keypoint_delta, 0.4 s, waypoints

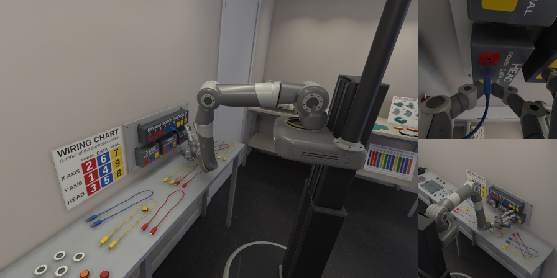R -86 578 1268, -43 -8 90, 2 -100 -7, 6, tips 0 -16 175, 30 95 176, 0 13 177, -30 95 176. Base. Camera 1523, 2 41 91, 100 -6 0

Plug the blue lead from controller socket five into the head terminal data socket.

R491500505501495499501506500t500527485m500456472 B500500500
